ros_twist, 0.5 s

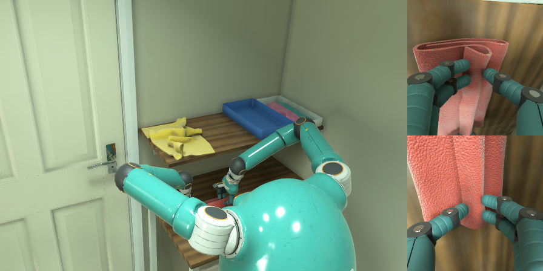R 489 -153 52, 36 -2 -93, 93 -10 36, 17, tips 0 -17 145, 12 16 146, -12 16 147. L 512 48 52, 35 -17 -92, 93 -5 36, 17, tips 0 20 145, 12 -15 146, -12 -13 146. Base. Camera -599 680 1069, 74 -49 -46, -53 -85 4

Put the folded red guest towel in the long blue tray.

right_twist: {linear: {x: 0.030, y: -0.002, z: 0.007}, angular: {x: -0.02, y: -0.16, z: 0.00}}
right_gripper: {position: 0.046}
right_thumb: {thumb_x: 0.000, thumb_y: -0.006, thumb_z: -0.001}
right_index: {index_x: 0.000, index_y: 0.005, index_z: -0.001}
right_middle: {middle_x: 0.000, middle_y: 0.005, middle_z: -0.001}
left_twist: {linear: {x: 0.033, y: -0.002, z: 0.006}, angular: {x: -0.16, y: -0.17, z: -0.06}}
left_gripper: {position: 0.046}
left_thumb: {thumb_x: 0.000, thumb_y: 0.005, thumb_z: -0.001}
left_index: {index_x: 0.000, index_y: -0.006, index_z: -0.001}
left_middle: {middle_x: 0.000, middle_y: -0.012, middle_z: -0.002}
cmd_vel: {linear: {x: 0.000, y: 0.000}, angular: {z: 0.000}}
